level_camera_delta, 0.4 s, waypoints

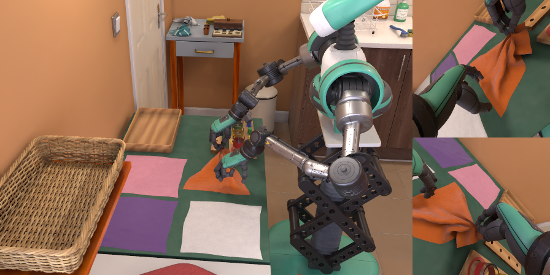R 62 921 1454, 1 100 0, -99 1 -10, 0, tips 17 47 121, 24 56 125, 3 50 122, -10 43 56, -22 42 51. L 101 945 1279, 4 100 -1, 95 -4 -31, 66, tips 15 -7 124, 23 -87 125, 6 -87 126, -10 -40 66, -22 -39 60. Base. Camera 1782, 0 52 86, 100 -1 0

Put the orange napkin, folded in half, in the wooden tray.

R499500500t503523487i497485493m502492495r499499499l501500500 L460500510499504498501t500501500i500499500m500500500r500500500l500500500 B500500500
